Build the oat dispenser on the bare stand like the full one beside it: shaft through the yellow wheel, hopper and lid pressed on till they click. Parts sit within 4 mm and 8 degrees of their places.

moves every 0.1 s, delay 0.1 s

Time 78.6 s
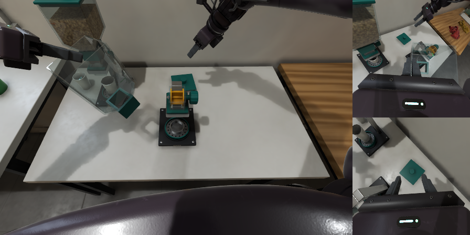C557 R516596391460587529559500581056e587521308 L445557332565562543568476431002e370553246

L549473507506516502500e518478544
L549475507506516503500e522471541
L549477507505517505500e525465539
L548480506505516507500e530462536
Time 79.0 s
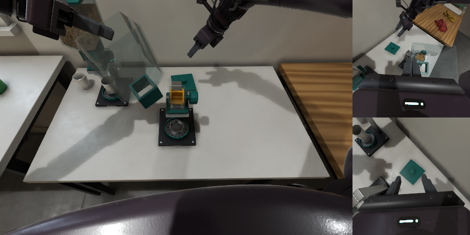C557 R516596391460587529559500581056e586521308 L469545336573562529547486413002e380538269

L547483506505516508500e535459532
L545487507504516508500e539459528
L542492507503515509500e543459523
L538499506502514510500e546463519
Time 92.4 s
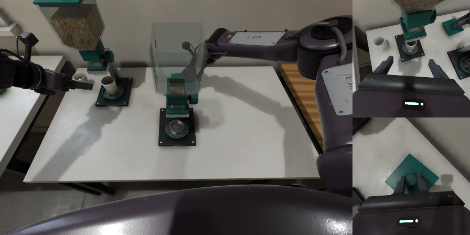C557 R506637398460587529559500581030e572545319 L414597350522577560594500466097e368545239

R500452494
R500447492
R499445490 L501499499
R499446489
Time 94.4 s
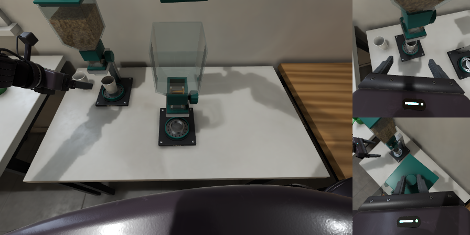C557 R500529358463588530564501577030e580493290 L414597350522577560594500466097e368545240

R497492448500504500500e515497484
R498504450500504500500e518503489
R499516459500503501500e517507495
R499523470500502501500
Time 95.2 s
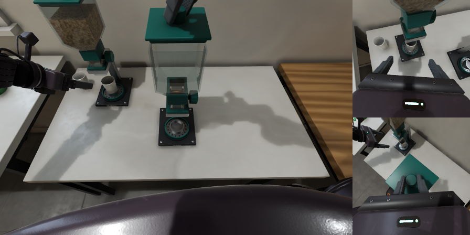C557 R498536331465587534569500572030e591494282 L414597350522577560594500466097e368545240

hold
hold
hold
R501504499
R501508499
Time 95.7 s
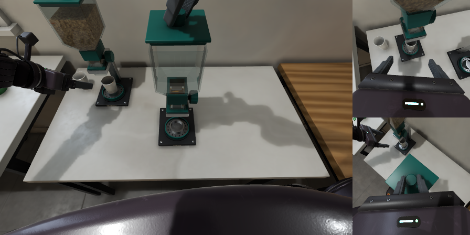C557 R498536330465587534569500572030e592495283 L414597350522577560594500466097e368545240

R501508499501500501500
R502507499
R502504499
R501502498
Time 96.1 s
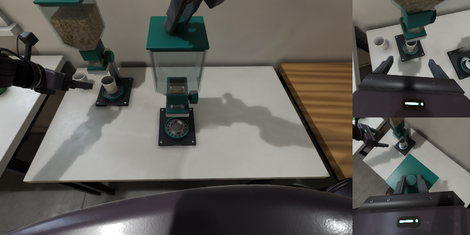C557 R498540331464587535569500572030e593497283 L414597350522577560594500466097e368545240

hold
R501500499
hold
hold
R501505499
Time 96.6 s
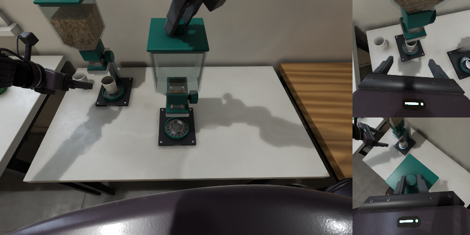C557 R498540330464587534569500572030e593497284 L414597350522577560594500466097e368545240

R501509499
R502513499
R502516499
R501518499
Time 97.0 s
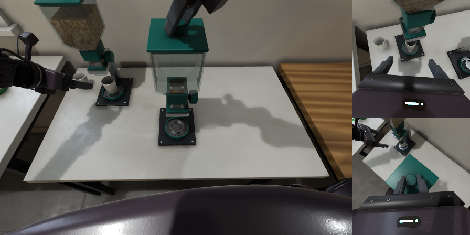C557 R498541331463585536569500572030e594498285 L414597351522577560594500466097e368545241

R501519499
hold
hold
R501513499
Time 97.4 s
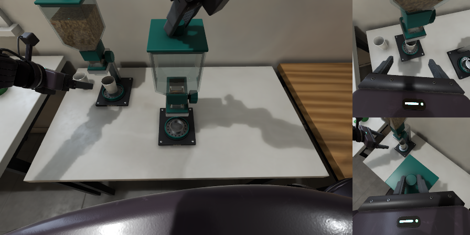C557 R498541331462585537569500572030e594498285 L414597351522577560594500466097e368545241

R502507499
R501501499
R501496499
R501495498
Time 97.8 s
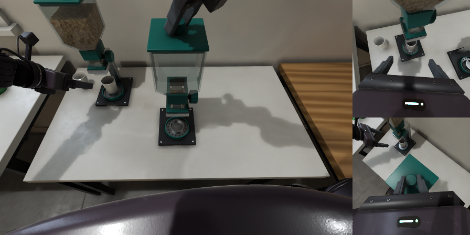C557 R498540331464587535569500572030e593497284 L414597351522577560594500466097e368545241

R501494498
R502495497500500500500
hold
hold
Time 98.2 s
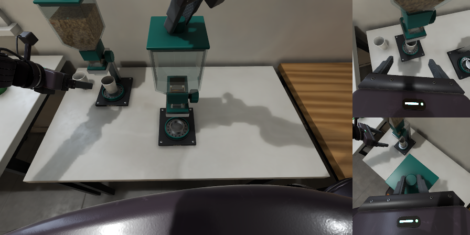C557 R498539330465587534569500572030e593497284 L414597350522577560594500466097e368545240

hold
R501502499
R501504499
hold
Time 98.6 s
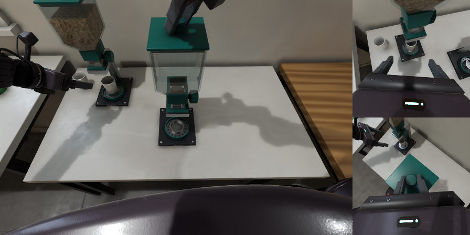C557 R498540330465587534569500572030e593497284 L414597350522577560594500466097e368545240

R502500498500500500513
hold
hold
hold
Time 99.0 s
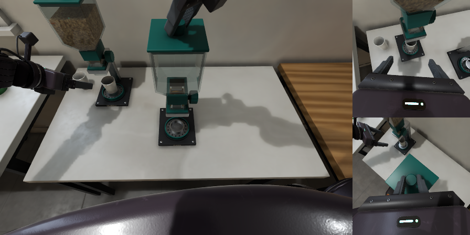C557 R498540330464587534569500572030e593497284 L414597350522577560594500466097e368545240

hold
hold
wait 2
R503494497 L497501503500499500489
R505489495e501496493 L492503507502498500500
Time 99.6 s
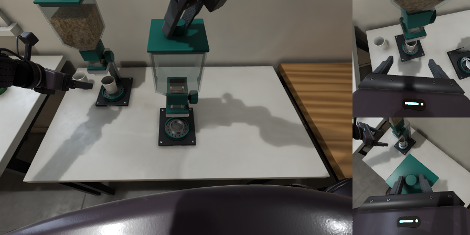C557 R498541330465587534569500572043e593497284 L414597350522577560594500466097e368545240

R506487494 L484508510504495500500
R506488494 L476513512507491499500
R504492496 L472521515510488498500e500505492
R502497498 L469528519511487499500
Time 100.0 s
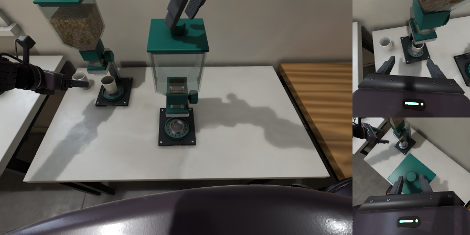C557 R500536329464587534569500572043e594495281 L407601355518573566596501473086e368547239

L471530524512486499500
L474530528512486499500
L477526532512486499500
L481521534512487500500
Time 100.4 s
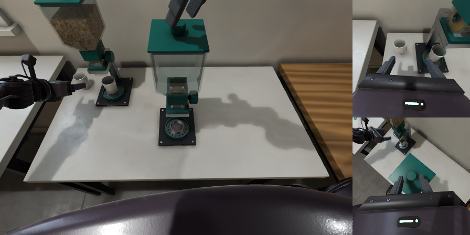C557 R500535328465587534569500572043e594495281 L394614366504561580600501494086e368550241

L486515534512489500500
L490511530510490500500
L495508521506493500500e509506526
L499505511503497500500e506503516
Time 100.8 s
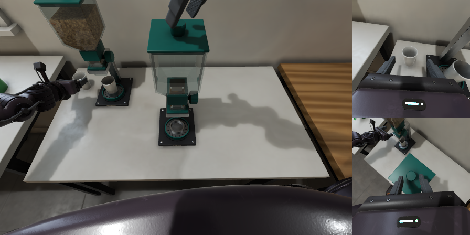C557 R500535328465587534569500572043e594495281 L386623380490547588599500511086e372556253

L500501505502499500500
L500501501
hold
hold
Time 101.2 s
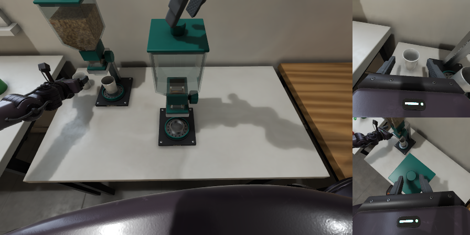C557 R500535328465587534569500572043e594495281 L385624383487545589599500514086e373557257

hold
L501502503
L500506507
L500510511501500501500
L499514514
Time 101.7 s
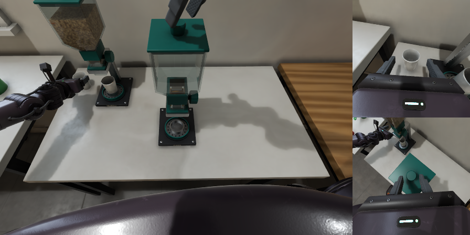C557 R500535328465587534569500572043e594495281 L385626385488545589599500514086e374558259

L499516516
L499515516
L499511512
L500507507
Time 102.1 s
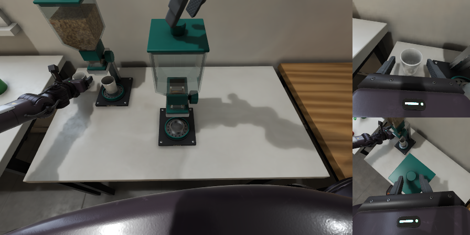C557 R500535328465587534569500572043e594495281 L384633392487544589599500514086e378562266

L500502503
hold
hold
L501499499500500500465
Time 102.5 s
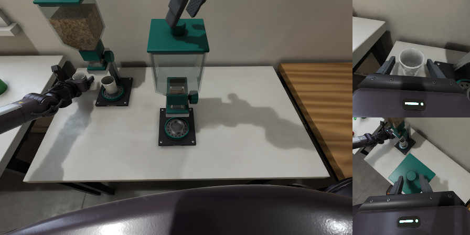C557 R500535328465587534569500572043e594495281 L384635395487544589599500514086e380563269

hold
hold
hold
hold
hold
